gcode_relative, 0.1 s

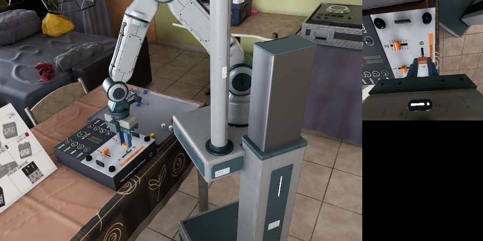R 160 409 126, 1 1 -100, -82 -57 -1, 23. Base. Camera -800 528 842, 78 -28 -56, -37 -93 -6

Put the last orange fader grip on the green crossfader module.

G91 G1 X0.0 Y0.1 Z-4.1 A0.0 B0.0 C0.0 S0.0
